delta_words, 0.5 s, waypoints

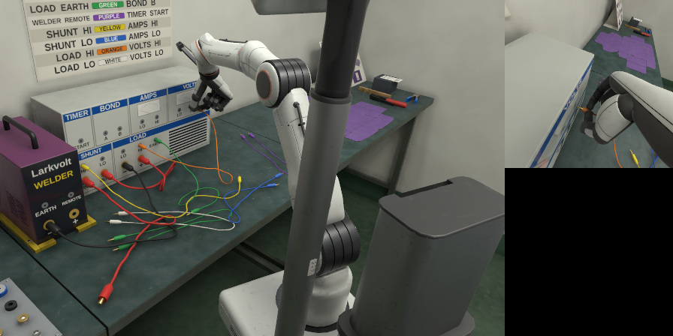R -150 542 1363, -39 92 9, 59 17 79, 0, tips 25 53 154, 27 78 156, 9 64 88, -15 61 79, -32 59 72. Base. Camera 717, 4 49 87, 100 -8 0

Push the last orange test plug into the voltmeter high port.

R left 6 away 6 tipaway 0 open 1t502510495i502491495m500500500r500500500l501500500 B500500500
